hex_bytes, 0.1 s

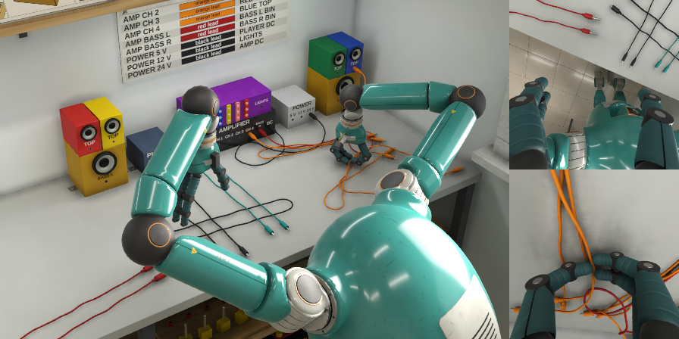R 295 1225 1858, 8 98 16, -86 -2 51, 0, tips 0 -10 130, 12 6 131, -12 7 131. L -94 974 1320, 0 100 0, 59 0 81, 126, tips 0 75 145, 12 -74 147, -12 -74 147. Base. Camera 1231, 1 56 83, 100 -2 0

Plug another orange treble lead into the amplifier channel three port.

800800800800800800FFF8008127F88008008008007E77F7800800800800800800000800800800800800800800800800800800800
